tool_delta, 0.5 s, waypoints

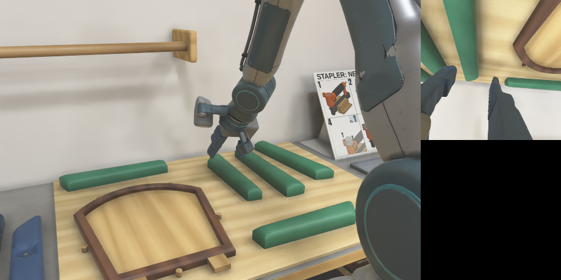R 11 336 858, -33 77 55, -93 -16 -32, 65. Base. Camera 446, 0 34 94, 100 0 0

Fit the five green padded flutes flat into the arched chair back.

R480464531481489498500 B500500500
